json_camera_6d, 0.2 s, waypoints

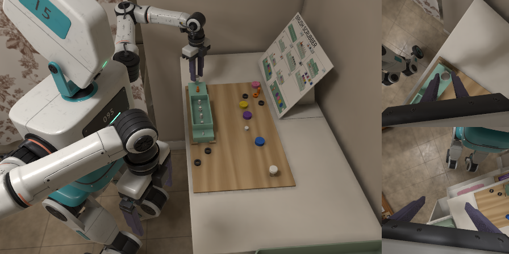R -88 183 710, 2 68 73, 42 -67 61, 128. L 26 -231 1357, 2 68 73, 67 -55 50, 37. Base. Camera 926, -2 -68 -73
{"right": {"position": [-0.088, 0.183, 0.710], "rotation": [-0.907, -0.293, 0.302, 0.421, -0.672, 0.610], "gripper": 0.128}, "left": {"position": [0.026, -0.231, 1.357], "rotation": [-0.743, -0.478, 0.469, 0.669, -0.552, 0.498], "gripper": 0.037}, "base": [0.000, 0.000, 0.000]}

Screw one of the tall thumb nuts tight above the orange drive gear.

{"right": {"position": [-0.088, 0.183, 0.710], "rotation": [-0.907, -0.293, 0.302, 0.421, -0.672, 0.610], "gripper": 0.128}, "left": {"position": [0.027, -0.230, 1.356], "rotation": [-0.741, -0.479, 0.469, 0.671, -0.551, 0.497], "gripper": 0.000}, "base": [0.000, 0.000, 0.000]}
